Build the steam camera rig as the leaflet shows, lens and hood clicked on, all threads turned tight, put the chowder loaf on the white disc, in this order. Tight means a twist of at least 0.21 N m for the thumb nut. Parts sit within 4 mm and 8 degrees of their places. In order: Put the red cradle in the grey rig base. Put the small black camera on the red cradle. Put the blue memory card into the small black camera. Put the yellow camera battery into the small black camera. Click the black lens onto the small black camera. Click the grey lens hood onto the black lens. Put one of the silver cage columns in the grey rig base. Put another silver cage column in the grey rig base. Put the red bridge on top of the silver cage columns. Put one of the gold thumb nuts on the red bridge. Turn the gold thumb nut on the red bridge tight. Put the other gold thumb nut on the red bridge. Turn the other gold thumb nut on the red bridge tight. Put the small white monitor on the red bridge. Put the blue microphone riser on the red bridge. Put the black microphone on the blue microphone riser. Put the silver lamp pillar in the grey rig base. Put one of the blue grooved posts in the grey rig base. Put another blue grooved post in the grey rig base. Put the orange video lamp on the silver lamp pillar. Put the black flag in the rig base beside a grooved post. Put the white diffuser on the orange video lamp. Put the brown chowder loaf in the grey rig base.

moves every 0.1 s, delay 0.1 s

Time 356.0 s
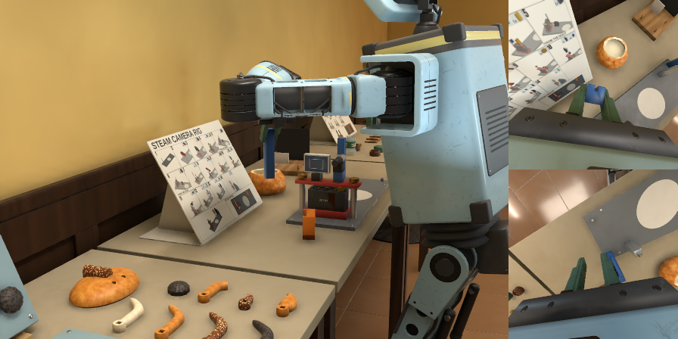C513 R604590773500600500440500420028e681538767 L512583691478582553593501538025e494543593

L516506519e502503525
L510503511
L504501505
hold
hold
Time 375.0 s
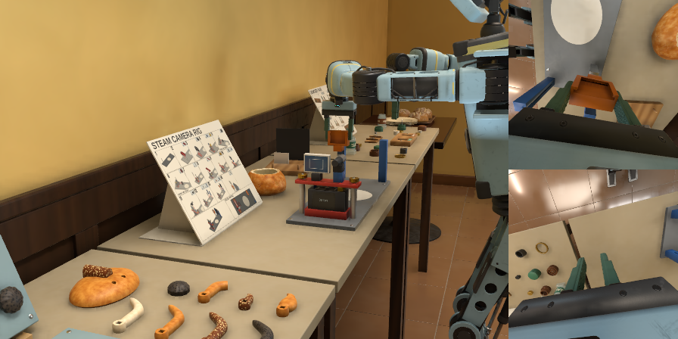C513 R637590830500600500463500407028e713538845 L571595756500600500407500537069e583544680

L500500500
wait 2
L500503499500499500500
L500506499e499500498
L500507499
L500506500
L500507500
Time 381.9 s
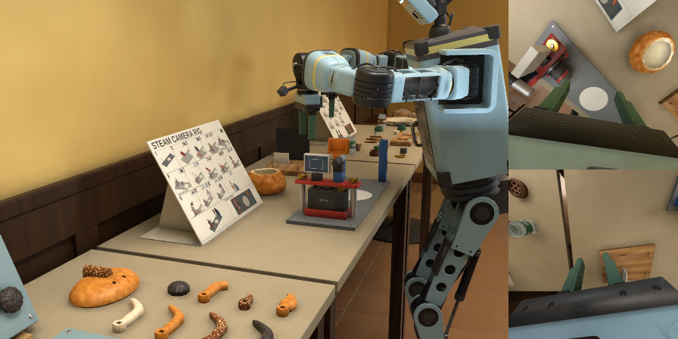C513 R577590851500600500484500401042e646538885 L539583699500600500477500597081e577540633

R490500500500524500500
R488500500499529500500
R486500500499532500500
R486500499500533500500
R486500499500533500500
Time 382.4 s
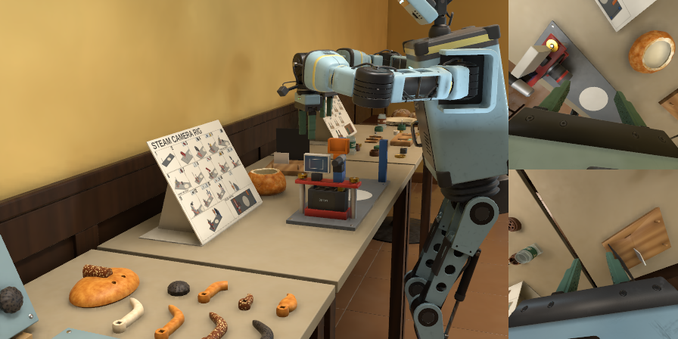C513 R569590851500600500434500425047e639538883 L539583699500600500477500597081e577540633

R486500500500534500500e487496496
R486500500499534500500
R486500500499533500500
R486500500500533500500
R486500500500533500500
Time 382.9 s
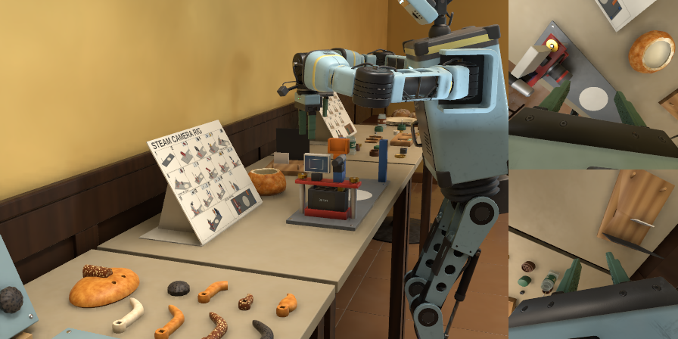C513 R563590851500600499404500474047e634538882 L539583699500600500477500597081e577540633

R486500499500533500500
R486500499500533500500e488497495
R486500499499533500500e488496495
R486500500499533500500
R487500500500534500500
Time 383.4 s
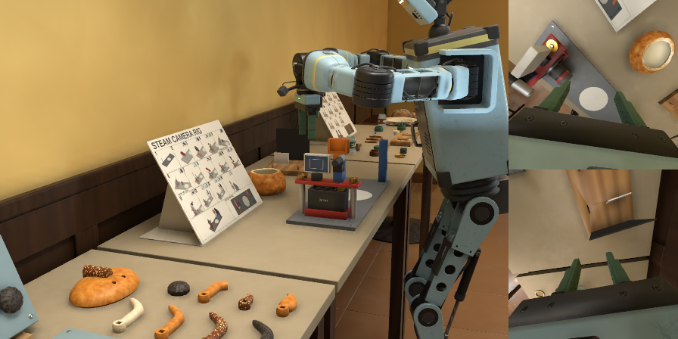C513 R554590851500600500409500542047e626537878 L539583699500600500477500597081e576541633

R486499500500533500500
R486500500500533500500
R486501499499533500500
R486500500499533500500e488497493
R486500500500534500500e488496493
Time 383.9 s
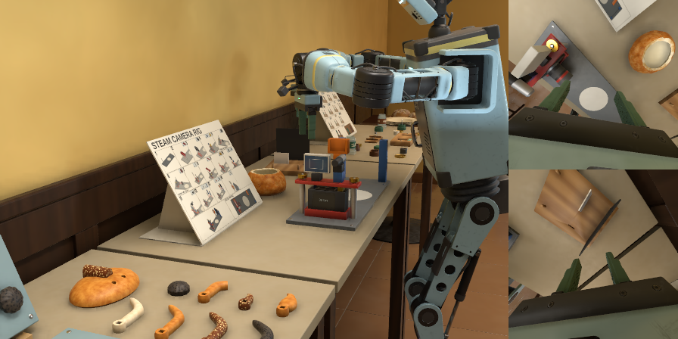C513 R546590851500600500452500588047e619537875 L539583699500600500477500597081e577540633

R486499500500534500500e488497493
R486501499500533500500
R486500499500532500500
R489503500499528500500
R491505500499522500500
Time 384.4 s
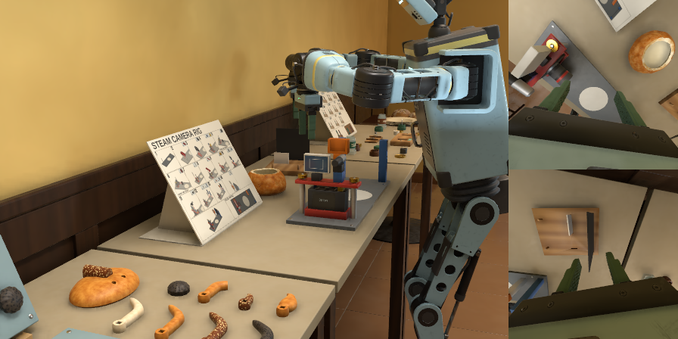C513 R540590850500600500506500600047e614536872 L539582699500600500477500597081e576541633

R494507500500513500500
R497509499500506500500
R500507500
hold
hold
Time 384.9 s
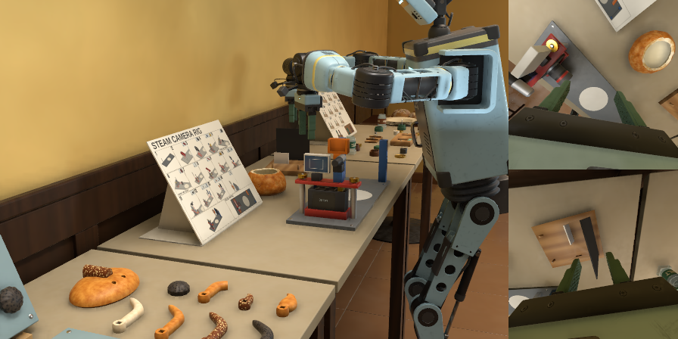C513 R538594850500600500523500597047e612538870 L539583699500600500477500597081e576541633

R500500500
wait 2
R500505501
R501511501501500500500
R501518501
R501522501e500505500
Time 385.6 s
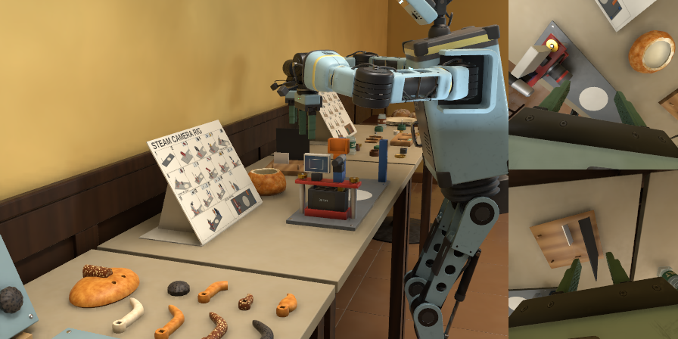C513 R538596851500600500523500597047e612539870 L539583699500600500477500597081e576541633

R501524501
R500522500
R500519500
R500513500
R500507500
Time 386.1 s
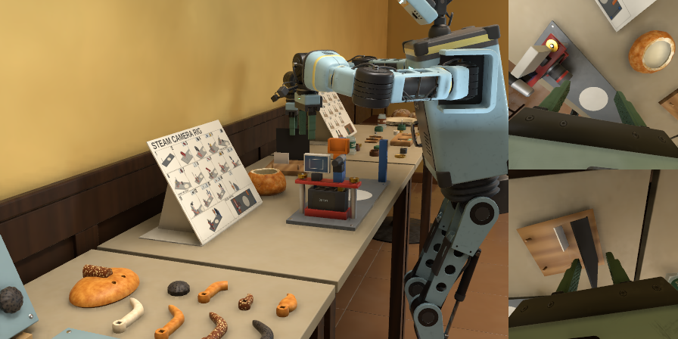C513 R538608851500600501523499597047e612543870 L539583699500600500477500597081e576540633

hold
hold
R500500500500499500460
R500500500500499500460
R500500500500500500460
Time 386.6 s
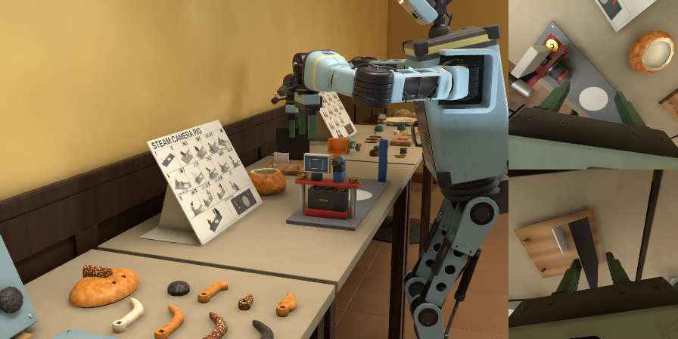C513 R538610851500600501522499598037e612544870 L539583699500600500477500597081e577540633

R500500500500500500471
hold
hold
hold
hold
R500495500
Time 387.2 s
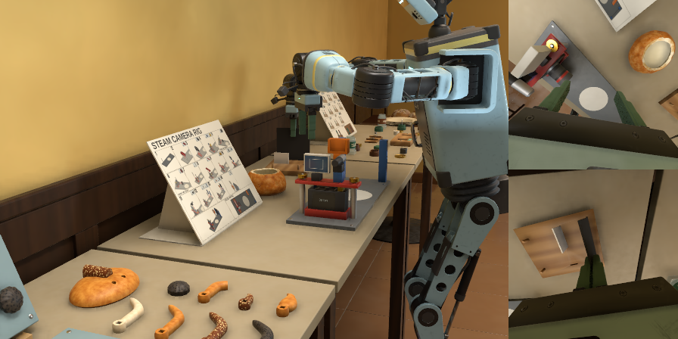C513 R538610851500600501522499598003e612544870 L539583699500600500477500597081e577540633

R500488500
R500479500
R501472499
R505469493500501500500
R511471485
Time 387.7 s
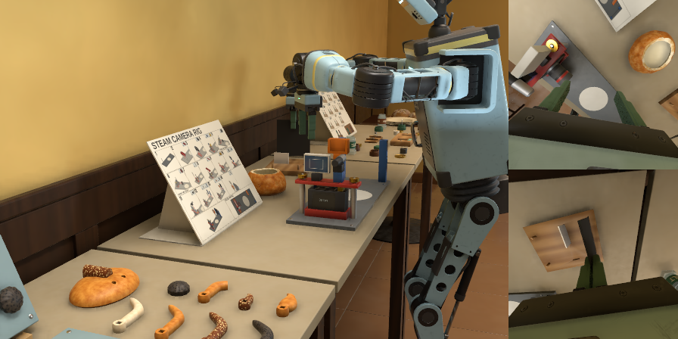C513 R539598850500600501523499597003e613539871 L539582699500600500477500597081e577540633

R519475473501501500500e507487504
R526478462500502500500e507487504
R530479456500503499500
R531480455500503499500
R531478455
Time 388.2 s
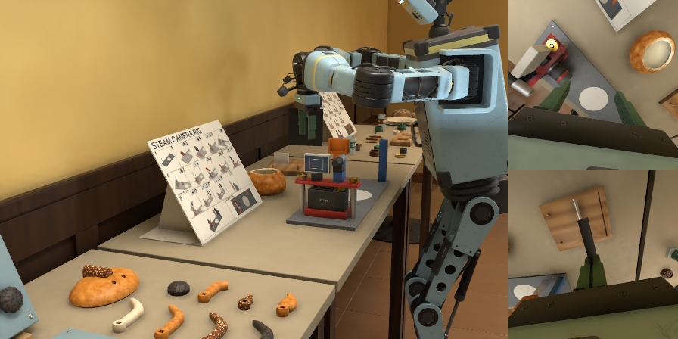C513 R553585830500600502527498596003e616534872 L539583699500600500477500597081e577540633

R532478455499502499500
R532478455499503499500
R531479454500503500500e490485491
R530479454500503500500e487482487
R531478454e484482484
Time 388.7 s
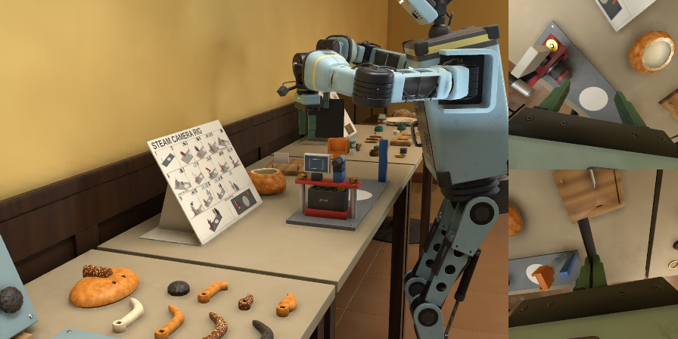C513 R569573805499600502531499595003e612526868 L539582699500600500477500597081e577540633

R531478454499502499500e482481480
R531480454499503499500e480480477
R530478454499503500500e480477473
R530480455500502499500e479478469
R528484459500502499500e483477469
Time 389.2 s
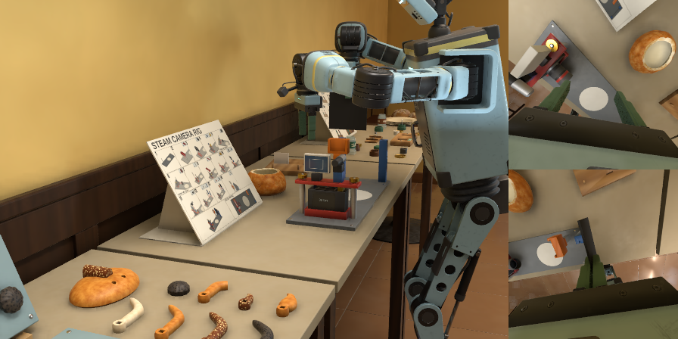C513 R586561780500600502536499593003e601515855 L539583699500600500477500597081e576540633

R524493465499502499500
R516507475
R509517485499501500500
R504519494
R501513498
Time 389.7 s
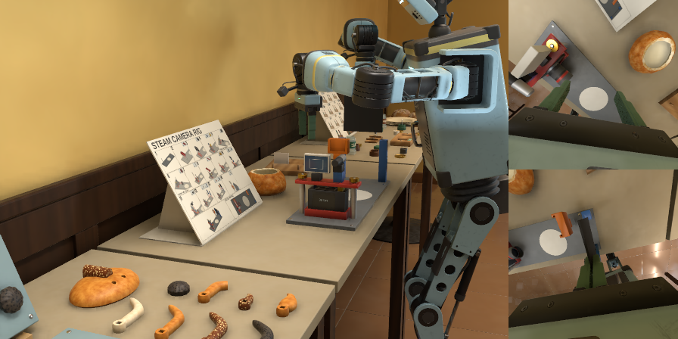C513 R594565769500600501538499592003e596512845 L539583699500600500477500597081e577540633

R500506499
R500502500
hold
R500500500
hold
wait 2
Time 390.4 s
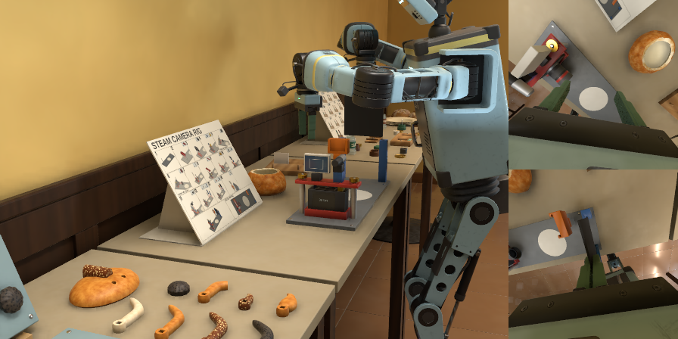C513 R594567769500600501538499593003e595513845 L539583699500600500477500597081e577540633

R500502500
R500504500
R499505499
R499505499
R500505500
R501504500
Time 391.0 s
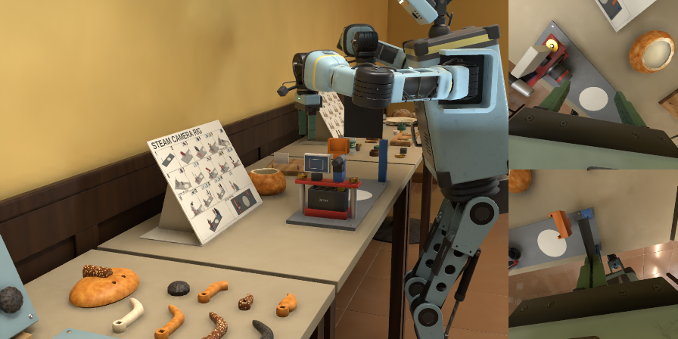C513 R594569768500600501538499593003e594514845 L539583699500600500477500597081e577540633

hold
R500500500
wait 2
R500501500
R500502500
R500503500
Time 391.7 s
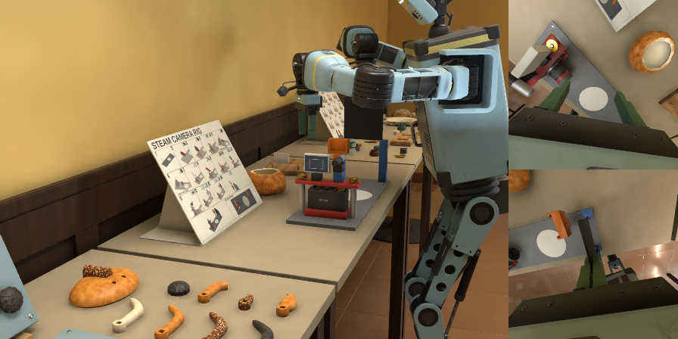C513 R594570768500600501538499593003e594515845 L539583699500600500477500597081e577540633

R500503500
hold
hold
hold
R500504500
R500511500
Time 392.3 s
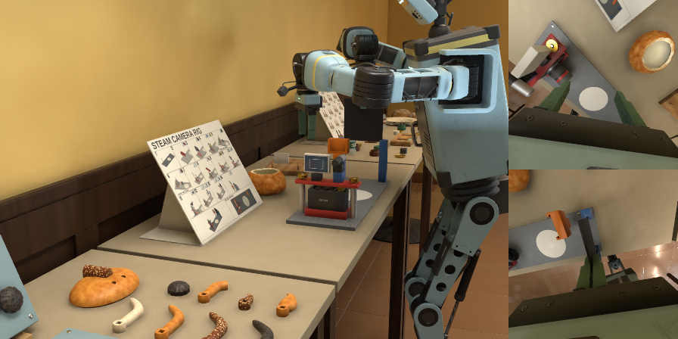C513 R594571768500600501538499593003e594516845 L539583699500600500477500597081e577540633

R500520500
R500527500499500500500
R500530500
R501531500
R501532499
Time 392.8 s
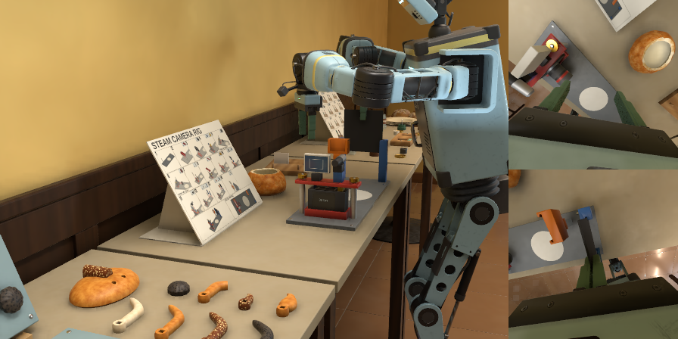C513 R594585769500600500538500593003e591524845 L539583699500600500477500597081e577540633

R500531499
R500526500e497513499
R500519500
R500513500
R501509500
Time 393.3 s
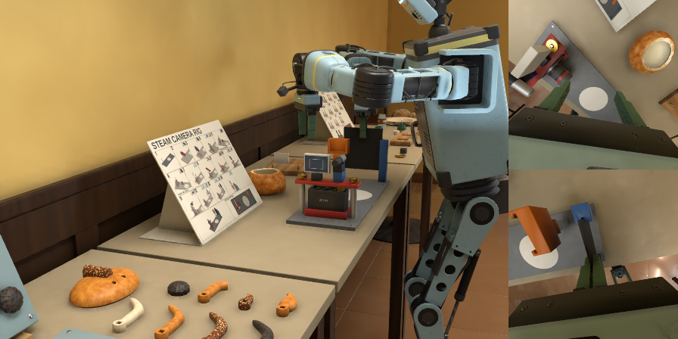C513 R594599769499600501538500593003e589531844 L539583699500600500477500597081e577540633

R501506500
R501504499
R500502499
hold
R501501500499500499500
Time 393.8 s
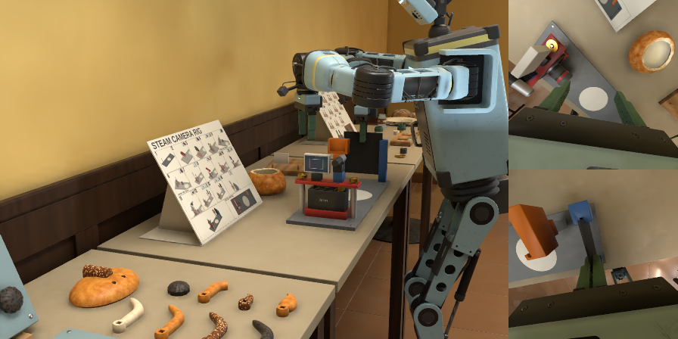C513 R594601768499600501538499593003e589533844 L539583699500600500477500597081e577540633

hold
hold
R500500500500500499500
R500499500500500500512
hold
hold
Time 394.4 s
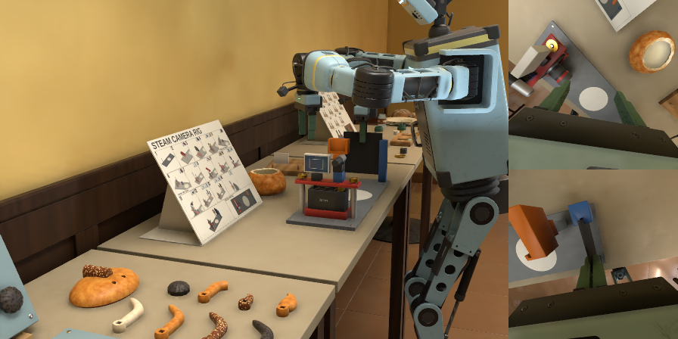C513 R594601769499600501538500593012e589532844 L539583699500600500477500597081e577540633

R499500500
hold
hold
hold
R500495500
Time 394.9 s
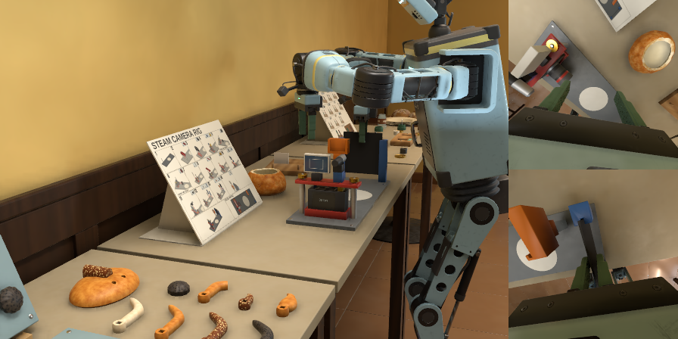C513 R594601769500600500538500593015e589533844 L539583699500600500477500597081e577540633

R500489500
R500480500
R501473501501500500500
R500465501
R498463502500500500511
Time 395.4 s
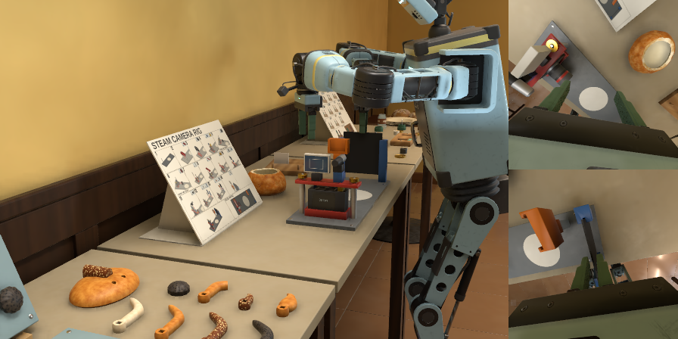C513 R594589769499600501538499593015e591525845 L539583699500600500477500597081e577540633

R491470508500499500500
R483482516
R473496526500498500500e515503521
R466508532500497500500e516510525
R462516536e516515524
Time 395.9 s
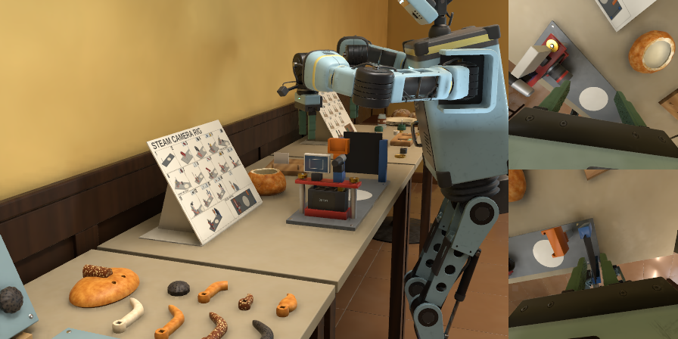C513 R583582779499600500535500594026e598524854 L539583699500600500477500597081e576540633

R460520537500498500500e514517520
R460520537500497500500e513515516
R461521537500497500500
R460521537500497501500
R460522537
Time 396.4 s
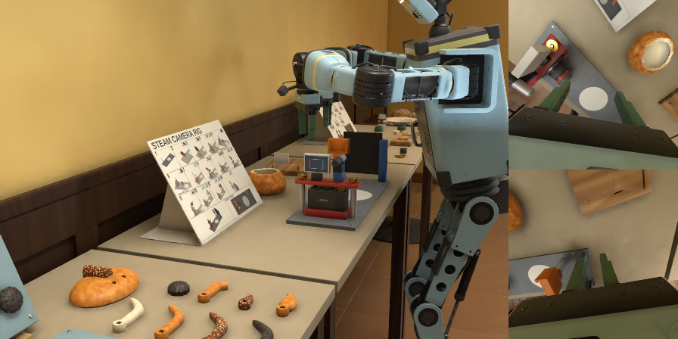C513 R561593800500600500530500595026e604533863 L539583699500600500477500597081e577540633

R460521537501498501500
R460520537501497500500
R459521537500497500500e495508496
R459521536500497501500
R461520535500498501500
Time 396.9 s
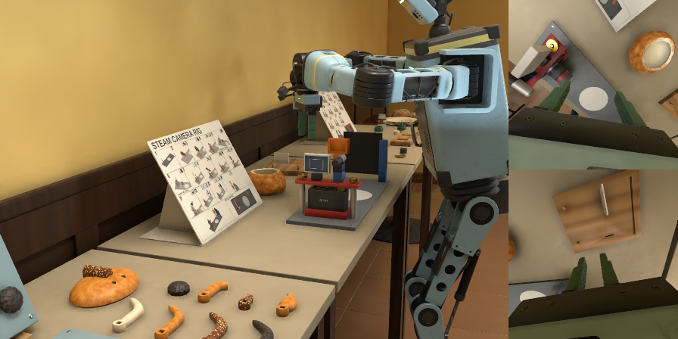C513 R539605821501600500525499597026e603539862 L539583699500600500477500597081e577540633

R463519533500498501500
R469518527500498501500
R477517520
R486515510
R494512503
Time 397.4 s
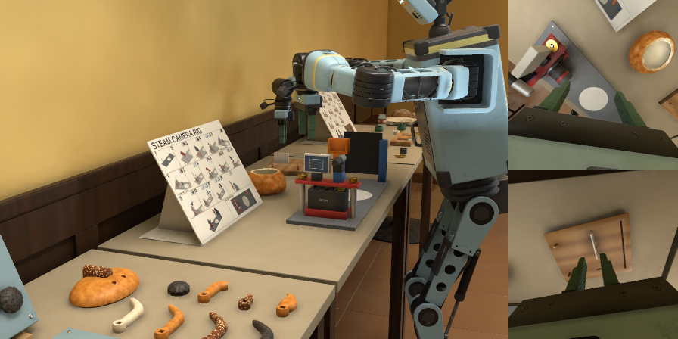C513 R525614834501600500523500597026e598545856 L539583699500600500477500597081e577540633

hold
R500502499
R500500499
hold
hold
R500500500500499500500
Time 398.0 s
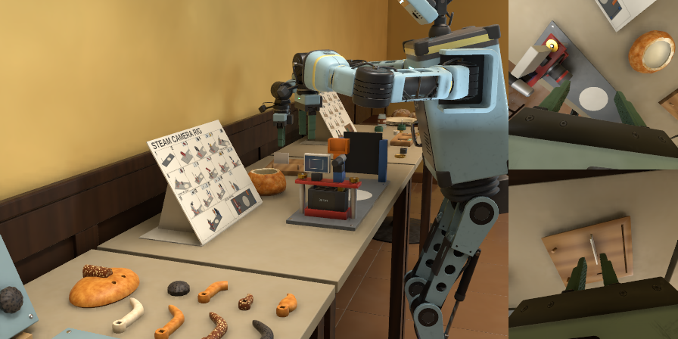C513 R525616834500600500523500597026e597546856 L539583699500600500477500597081e577540633

R500501500
R500505500
R500511501
R500517502e497505497
R500521502500500499500
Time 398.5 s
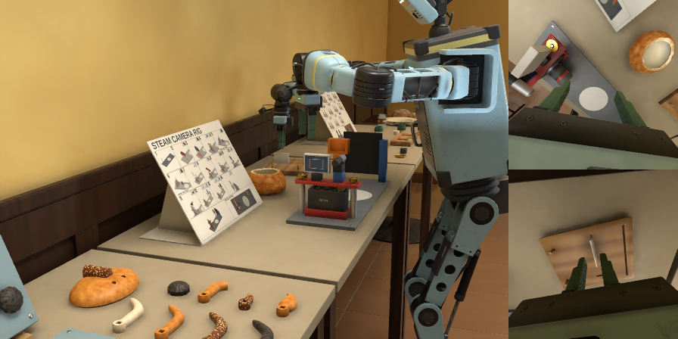C513 R525619835500600500522500598026e597547856 L539583699500600500477500597081e577540633

R500519501
R500514500
R500506499
hold
R500500500
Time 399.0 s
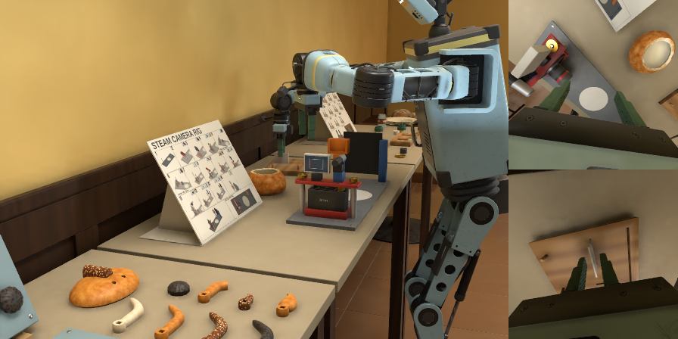C513 R525626835501600501522499598026e596550854 L539583699500600500477500597081e577540633

R500500500500500500475
hold
R500500500
hold
hold
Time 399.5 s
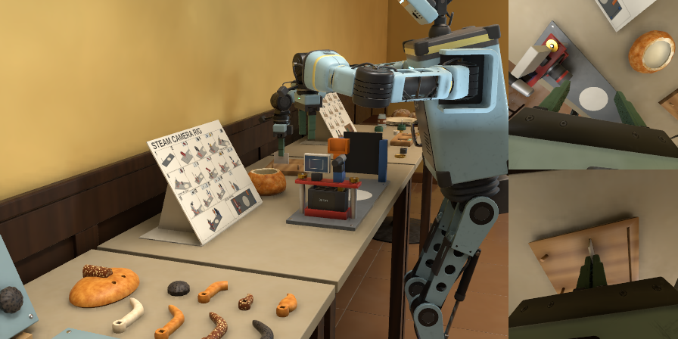C513 R525626835501600501522499598002e596550854 L539583699500600500477500597081e577540633

hold
R500495500
R500489500
R500480500
R501474499
R504470495
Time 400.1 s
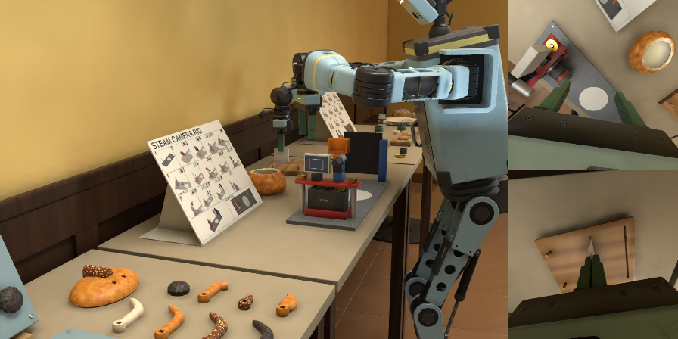C513 R525620835501600500522499598002e597548855 L539583699500600500477500597081e577540633

R508471487500501500500
R514473474e504483506
R521476463500502500500e503483505
R525477458500503500500e502486502
R526476456500503499500e500487499
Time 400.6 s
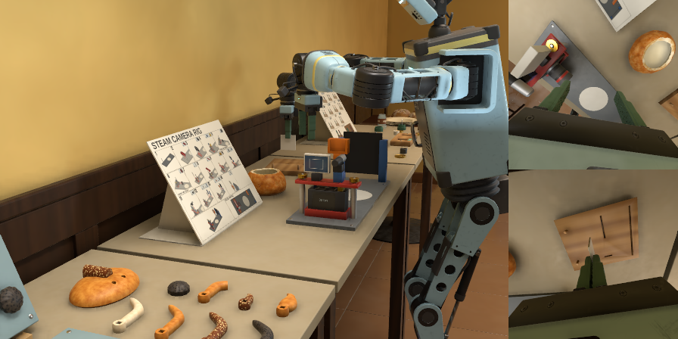C513 R534604819500600501525499597002e599539859 L539583699500600500477500597081e577540633

R526476455500503499500e497487496
R526478455e495489493
R525476455499502500500e494487491
R526475454499503500500
R527478455500503499500
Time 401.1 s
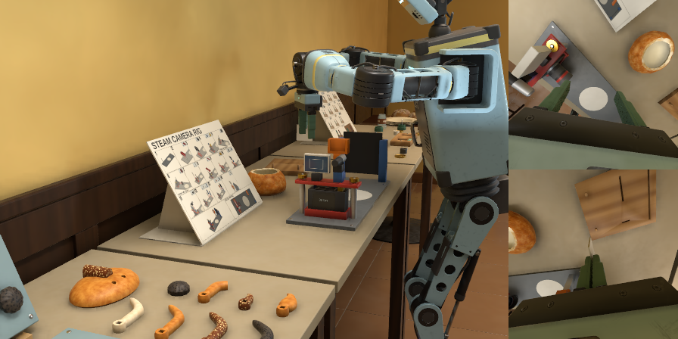C513 R548591795500600500530500595002e596531854 L539583699500600500477500597081e577540633

R525476455500502500500
R525477456500502500500
R526477456499503499500e488483476
R525477456499503499500e488481473
R524478457500502500500
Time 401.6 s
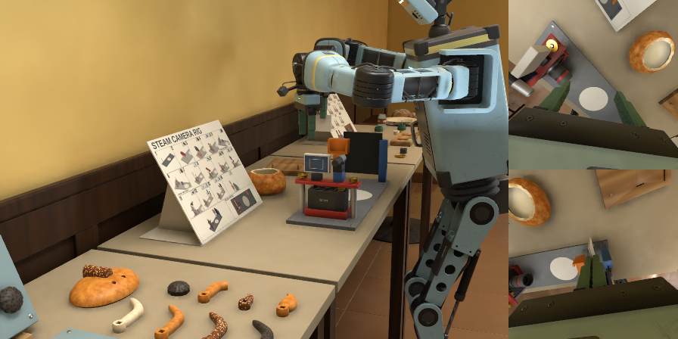C513 R562578770500600500535500594002e590523842 L539583699500600500477500597081e577540633

R522485461500502500500
R518493468
R513507478499501500500
R507517488499501500500
R503519495
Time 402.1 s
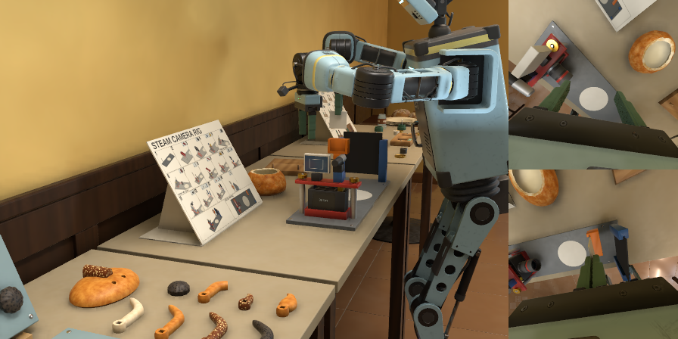C513 R570576755500600500538500593002e586520831 L539583699500600500477500597081e577540633

R501513498
R500506500
hold
hold
hold
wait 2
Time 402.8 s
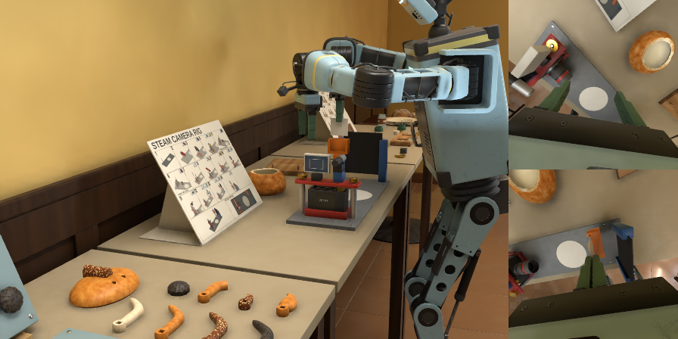C513 R571581754500600500538500593002e585523830 L539583699500600500477500597081e577540633

hold
R499503500
R498506500501500499500
R498507500
R499506499
R500506499
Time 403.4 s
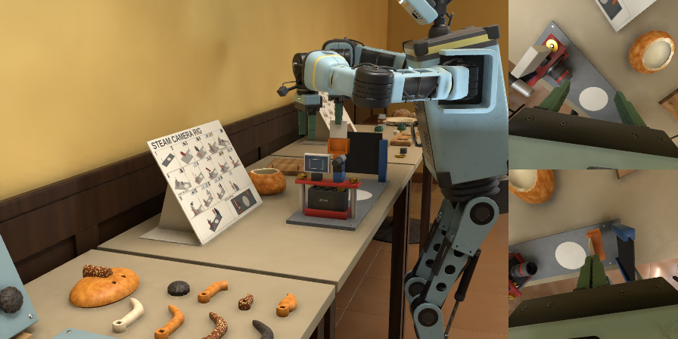C513 R570584754501600501538499593002e584524830 L539583699500600500477500597081e576540633

R500505500
R500504501
R500504500500501500500
hold
hold
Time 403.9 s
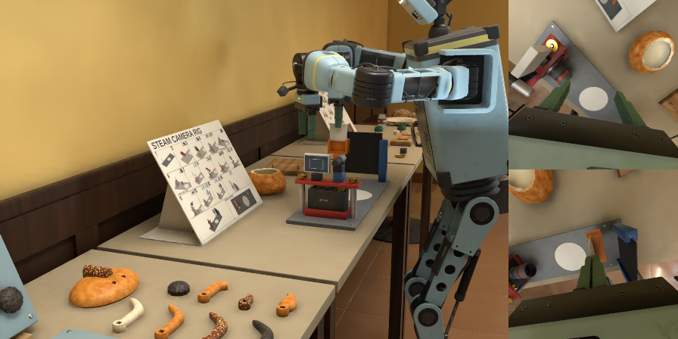C513 R570586754501600501539499592002e584525829 L539583699500600500477500597081e577540633

hold
R500503500
R500508500
R500514500e499504500
R500517500
R500515500
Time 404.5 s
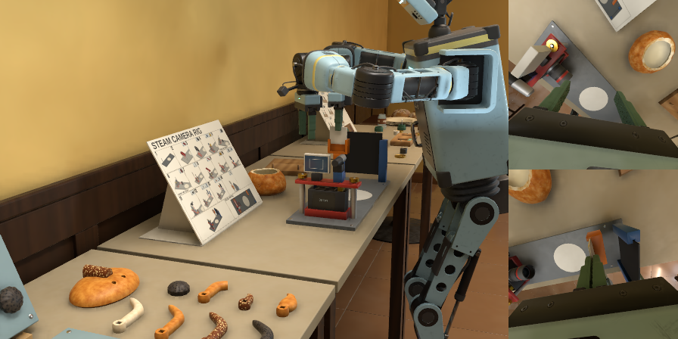C513 R570590754501600501538499592002e583528829 L539583699500600500477500597081e576541633

R500511500
R500508500
R500507500
R500505500
R500504500
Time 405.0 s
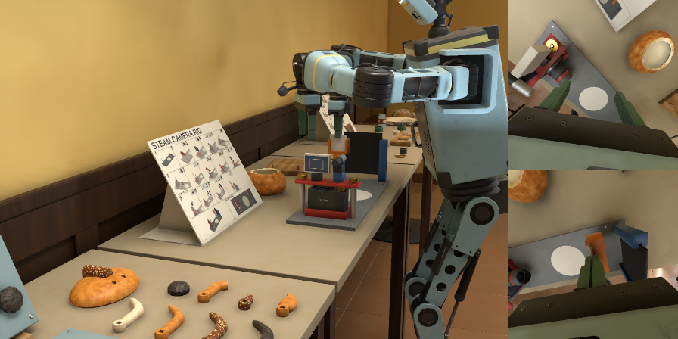C513 R570595754501600501538499592002e583530829 L539582699500600500477500597081e576540633

hold
hold
R500501500
R499500500500500500512
hold
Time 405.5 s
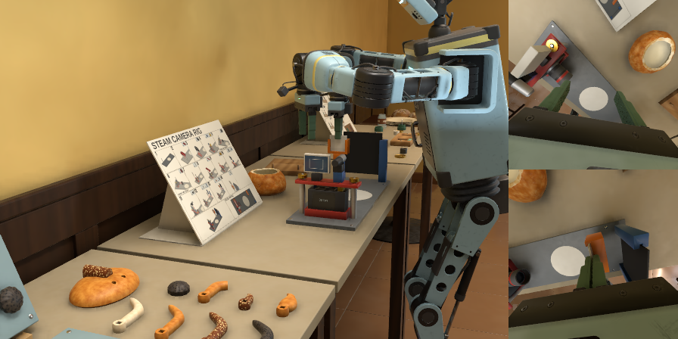C513 R570596754500600501538499592005e583530829 L539583699500600500477500597081e576541633

R500499499
hold
hold
hold
R500496501 L497503504500502500460
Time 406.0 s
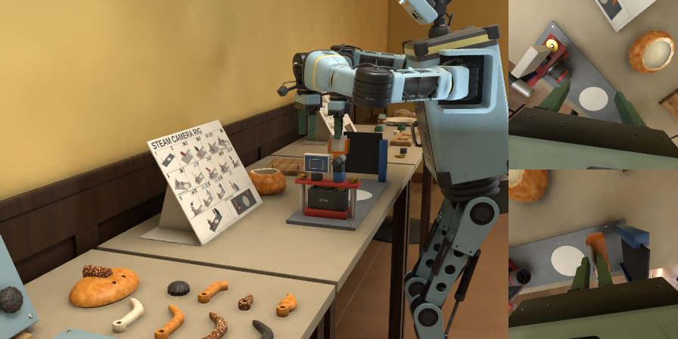C513 R570596754500600501538499592014e583530829 L539582699500600500477500597081e576540633

R500490501 L494506509500504500460
R500483501 L488511517500507500467
R500479503 L482515524500510500500
R501481514 L476521533500514500500
R503486527 L471525540500517500500
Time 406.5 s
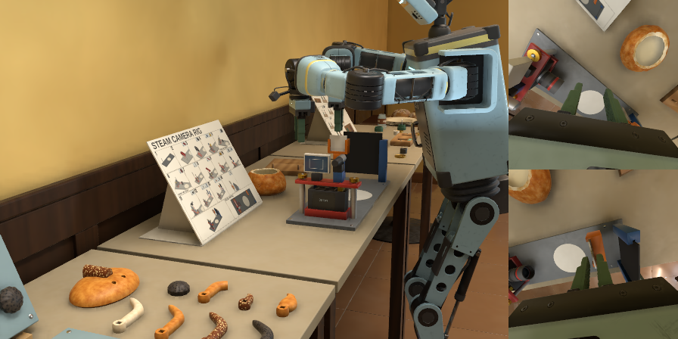C513 R570587757500600501538499592014e585526832 L531589710500600500493500600040e570544644

R505490540e518493536 L469527544500518501500
R506492548e524495543 L468527545500518501500
R506493550e528498544 L469527544500518501500
R506493549500500500500 L470527542500518501500
R506494541 L475524535500515501500
